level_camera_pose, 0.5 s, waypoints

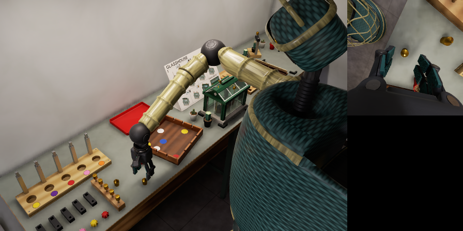R -141 1050 918, 0 100 0, -87 0 50, 60. Base. Camera 1134, 0 62 79, 100 0 0
R465763479500600500413500550060 B500500500

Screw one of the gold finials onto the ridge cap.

R465775479500600500412500548044
